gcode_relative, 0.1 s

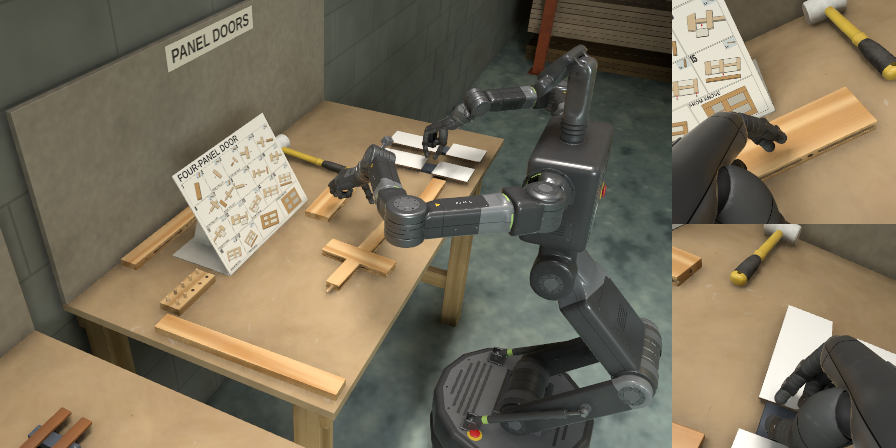R 448 -261 68, 2 31 -95, 100 -6 0, 3, tips 15 33 125, 16 60 126, 6 43 74, -10 40 66, -22 39 59. L 566 92 72, -1 -31 -95, -100 0 1, 96, tips 15 9 124, 24 -102 125, 6 -102 125, -10 -40 66, -21 -39 60. Base. Camera -97 1596 1100, 36 -74 -57, -90 -44 1

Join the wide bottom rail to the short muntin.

T1 G91 G1 X0.0 Y0.0 Z0.0 A0.0 B0.0 C0.0 S3.3
T2 G91 G1 X17.9 Y-10.3 Z-1.7 A3.4 B0.0 C0.1 S96.0
